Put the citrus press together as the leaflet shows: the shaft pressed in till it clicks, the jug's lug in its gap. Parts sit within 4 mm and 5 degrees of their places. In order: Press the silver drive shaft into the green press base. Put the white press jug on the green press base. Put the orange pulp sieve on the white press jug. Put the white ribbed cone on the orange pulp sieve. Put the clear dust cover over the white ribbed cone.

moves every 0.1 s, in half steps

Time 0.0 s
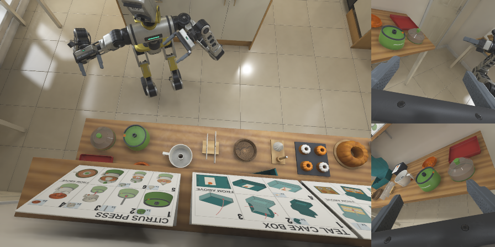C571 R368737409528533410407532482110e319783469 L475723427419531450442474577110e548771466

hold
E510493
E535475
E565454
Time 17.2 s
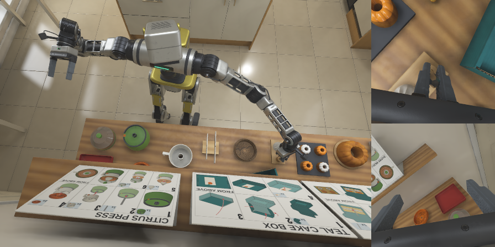C571 R361683366478533408411532533110e350729443 L637787290516591463409499458011e589736372

hold
L500494500
L500482500
L500470500
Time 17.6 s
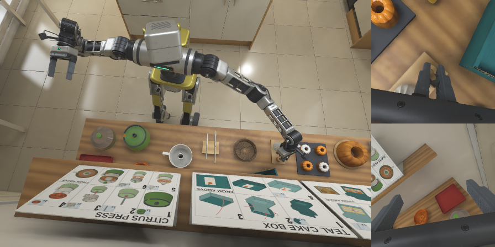C571 R361683366478533408411532533110e350729443 L637785290516591463409499458011e590735372

L500464500
L488464502
L465468505
L440470507500506500500
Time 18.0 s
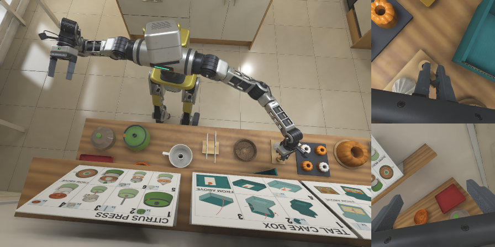C571 R361683366478533408411532533110e350729443 L631777291516591463409500459011e591734375

L416470509500514500500e496524538
L401470513500518500500e493528535
L395472512500522500500e494524529
L393474512502526502500
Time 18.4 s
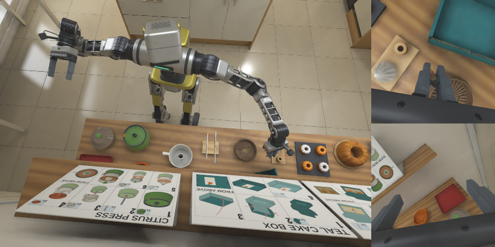C571 R361683366478533408411532533110e350729443 L610771294512591461404500473011e590739383

L393474512502528502500
L393476512500528502500
L391478512500530502500
L391478510502530502500
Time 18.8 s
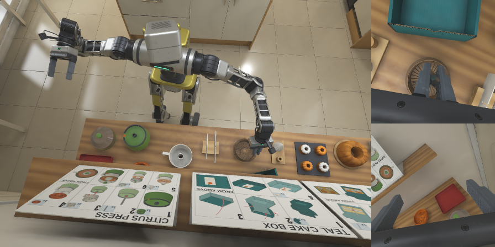C571 R361683366478533408411532533110e350729443 L586766297503591459400500494011e590741387

L389480509502530500500
L389482511500532500500
L389484513500532502500
L389484511500532502500
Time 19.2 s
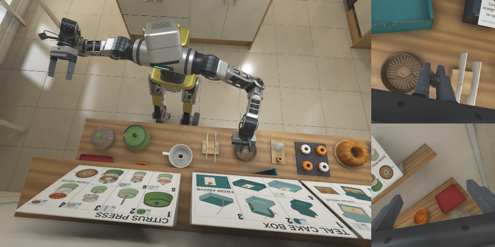C571 R361683366478533408411532533110e350729443 L562762300494592460401500517011e590740384

L389484511500534502500
L389486511500534502500
L387488511500532502500
L387490513500532502500e500466445
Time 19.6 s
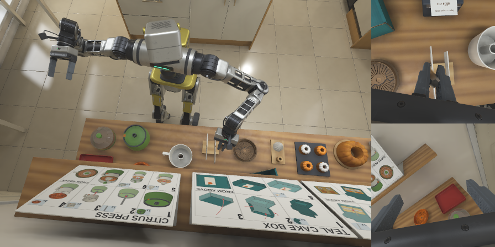C571 R361683366478533408411532533110e350729443 L538759303484592463408500540011e592733376

L390492516500534502500e487486441
L390494516500534502500e466522434
L388496515502532502500e446546427
L386496515500530502500e432550427
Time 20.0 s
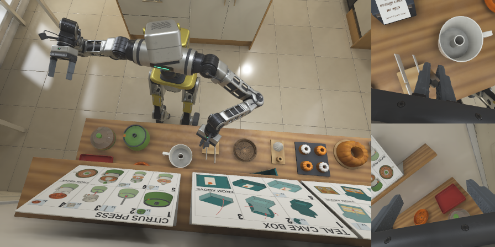C571 R361683366478533408411532533110e350729443 L514758307475592469421500561011e585736362

L388498517500530500500e426546430
L392500520500530500500e421540435
L392500520500528500500e420530439
L391502522500526502500e422516444
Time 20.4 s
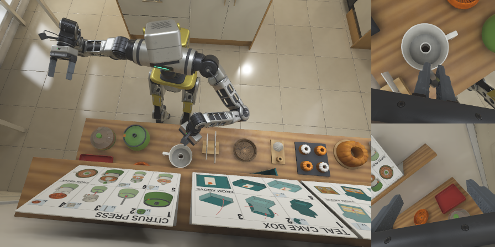C571 R361683366478533408411532533110e350729443 L490758311469592475436500577011e567745347

L391502522500526502500e427502446
L393504522500524502500e427494450
L395504524500524500500
L395504525500518500500
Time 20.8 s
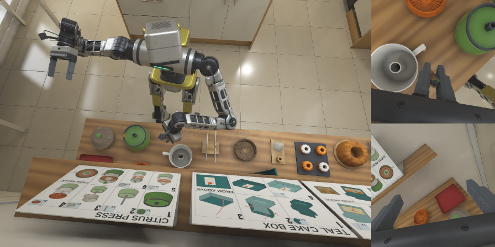C571 R361683366478533408411532533110e350729443 L467759316465592481451500587011e550745336

L395504524500510502500
L395504524500504502500
L397504525e410486478
L397506527e414480481
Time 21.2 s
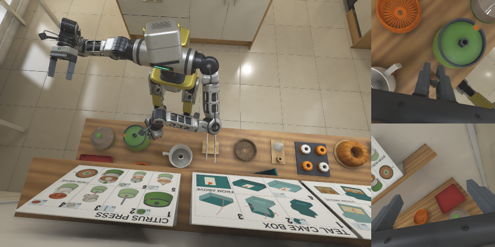C571 R361683366478533408411532533110e350729443 L446760321465592482454500589011e529745331

L397506527e408486494
L399504525
L408504522
L424504519
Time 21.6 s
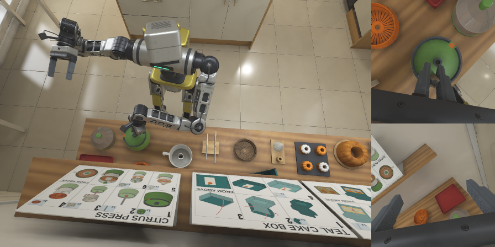C571 R361683366478533408411532533110e350729443 L422762327465592482454500589011e509742331

L450502513
L475500506
L492500501
L498500500
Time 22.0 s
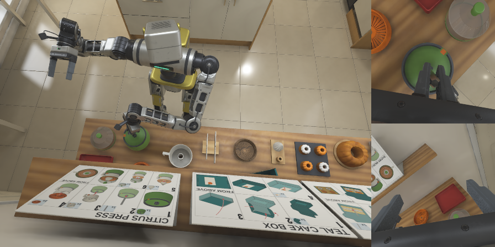C571 R361683366478533408411532533110e350729443 L417762328464591481454500589011e503740332

hold
hold
L500508498
L500514498502502500500
L503518496
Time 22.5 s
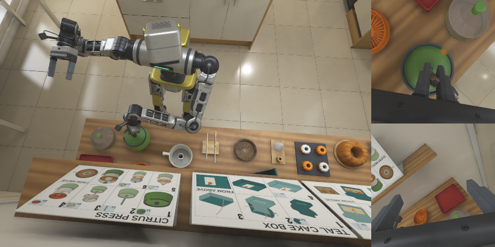C571 R361683366478533408411532533110e350729443 L417764328464592483454499589011e503741332

L501520496
L500522498
L500522500
L500522500
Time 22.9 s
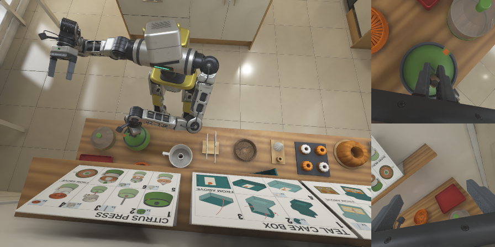C571 R361683366478533408411532533110e350729443 L417769328464591482454499589011e504743333

L502522502
L500520502
L500520502
L500520502
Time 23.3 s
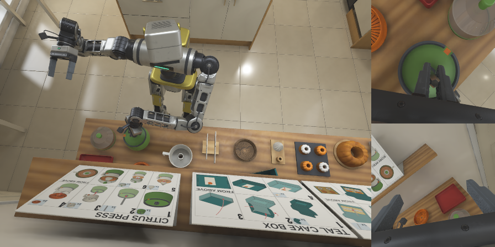C571 R362683366478533408411532533110e350729443 L417771328463591482454499589011e505744334

L500526500
L502526502
L502524502502500498500
L502518502
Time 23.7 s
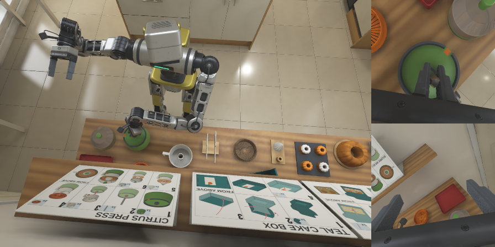C571 R362683367478533408411532533110e350729443 L417772328463591481454500589011e505744334

L502510502
L502502500
L502496502
L502494502
hold
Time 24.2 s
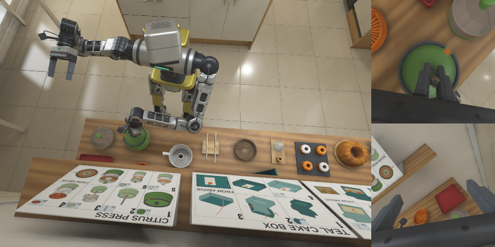C571 R361683366478533408411532533110e350729443 L417772328464591481454500589011e505744333

hold
L502496502
L502500502
hold
L502500502502500498521
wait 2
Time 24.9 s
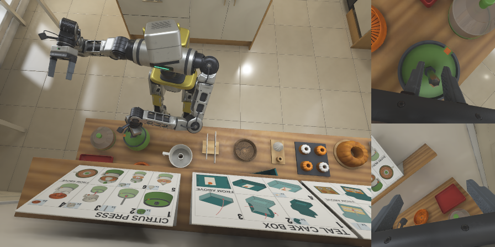C571 R361683366478533408411532533110e350729443 L417772328464592482454500589032e505744333

hold
L500498498
L500488498
L500474500e492496499
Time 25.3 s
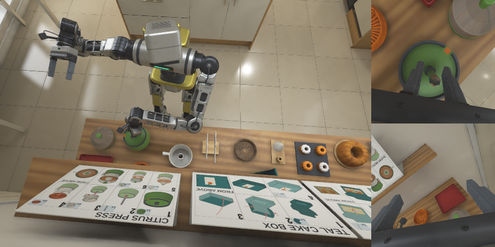C571 R361683366478533408411532533110e350729443 L417771328464592482454499589032e505744333

L498458500
L500446500
L506438499503498496500
L518438499505496493500e491452478
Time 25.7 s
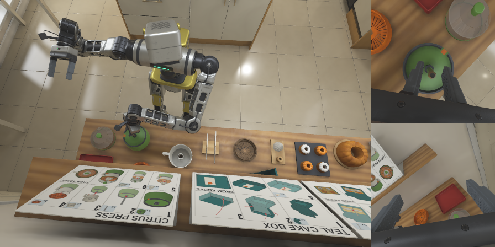C571 R361683366478533408411532533110e350729443 L418759328465592483454499589032e502739331

L548446493506496489500e526440463
L579458486506494487528e557434456
L597482476506492489500e581444462
L602504469506492489500e593472476
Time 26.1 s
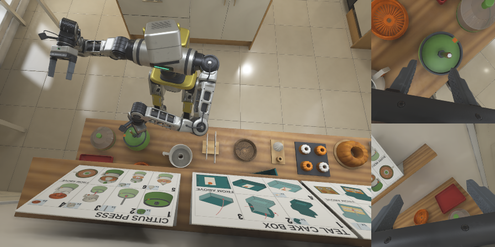C571 R361683366478533408411532533110e350729443 L430750326472595485451500587056e513726323

L600522465507490491500
L595532460505490495500
L591538457503492496500
L588540455500492498500
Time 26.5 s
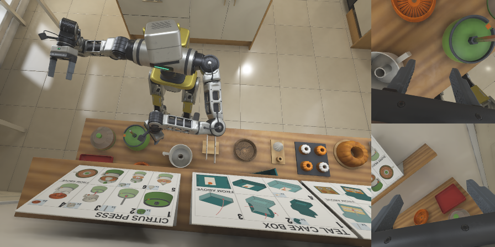C571 R361683366478533408411532533110e350729443 L451755317478597487445499583060e533728323

L586544454500492500500
L582548456498492502500
L581552458495492503500
L579552459495492505500e580520545
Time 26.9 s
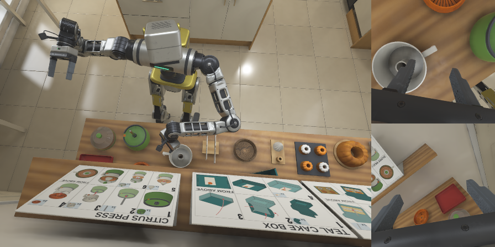C571 R361683366478533408411532533110e350729443 L472767306478596484439499579060e553731330

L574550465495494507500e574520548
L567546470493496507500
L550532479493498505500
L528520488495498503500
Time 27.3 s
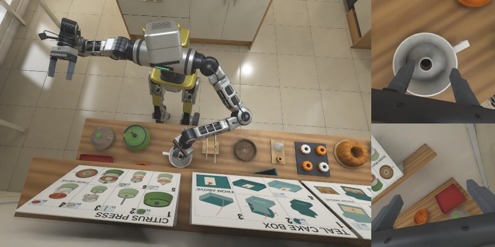C571 R361683366478533408411532533110e350729443 L486777300474594479436499577060e567734339

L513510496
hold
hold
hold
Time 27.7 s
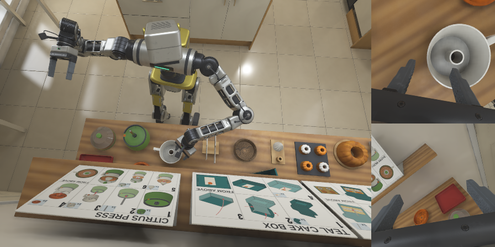C571 R361683366478533408411532533110e350729443 L488778299473594478436500577060e568734340

L489492504
L476488509
L457492518
L444500524498500502500
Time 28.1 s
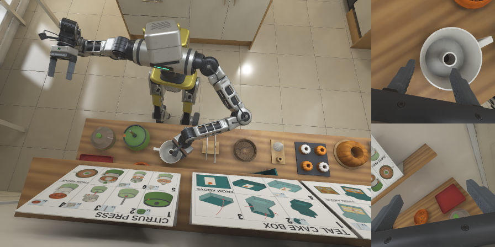C571 R361683366478533408411532533110e350729443 L483776301473594478436500577060e564735338

L453508519
L470514514
L487510506500500502500
hold
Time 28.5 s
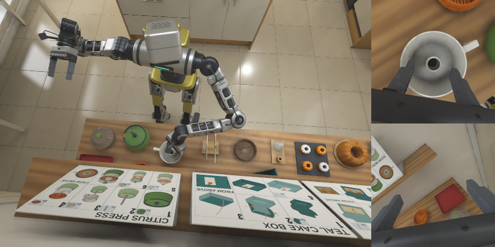C571 R361683366478533408411532533110e350729443 L475778305472593477436500577060e559738336

L500500500
hold
L498502500
L498510500
L494518499
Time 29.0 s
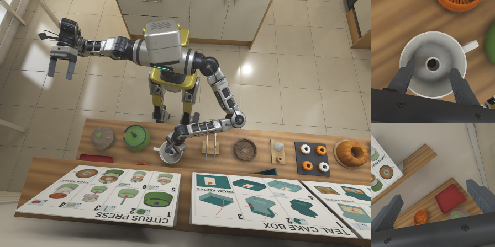C571 R361683366478533408411532533110e350729443 L475779304472593477436500577060e559738336

L490530497
L489538494
L488544496
L492546497
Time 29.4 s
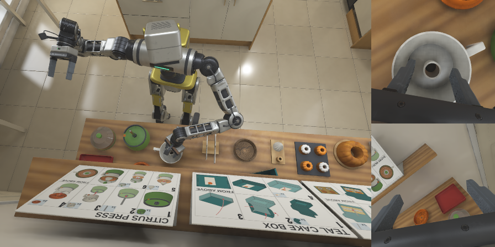C571 R361683366478533408411532533110e350729443 L473786304472593477436500577060e557742337

L494542497
L496536497
L498528498
L498520500
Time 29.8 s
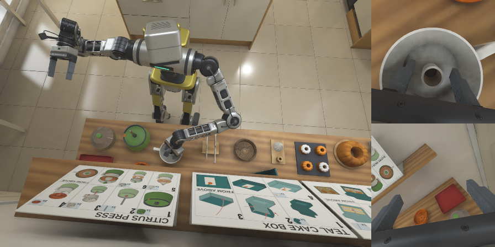C571 R361683366478533408411532533110e350729443 L472795303472593477436500577060e556745338

L500510500500500498500
hold
hold
hold
L500500500500500500460
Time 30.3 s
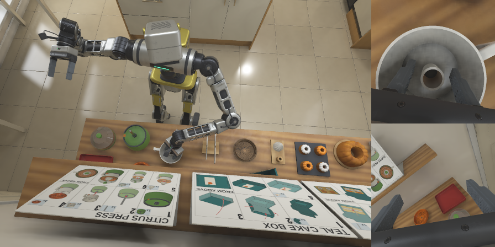C571 R361683366478533408411532533110e350729443 L472796303473593477436500577060e555745338

L500500500500500500460
L500500500500500500460
L500500500500500500467
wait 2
L500494500
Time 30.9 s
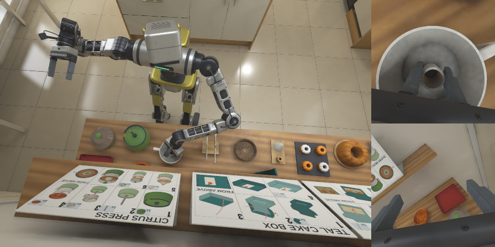C571 R361683366478533408411532533110e350729443 L472796303473593477436500577034e555745338

L500484500
L496464499
L490442502500498500500
L477426507500494500500
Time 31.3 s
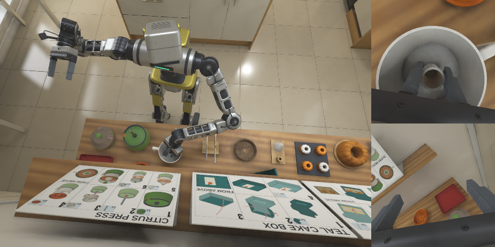C571 R361683366478533408411532533110e350729443 L471791303473594477436500577034e555743337

L464416509500492500500
L452414509500490500500
L446418510500488500500
L442422511500488500500
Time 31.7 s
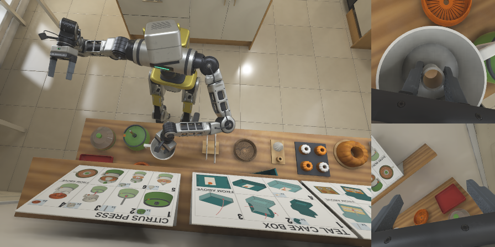C571 R361683366478533408411532533110e350729443 L461771305475593475430500571034e544739330

L440422511500488500500
L435424512500488502500
L433430514500488502500
L430436520500488500500e420438478
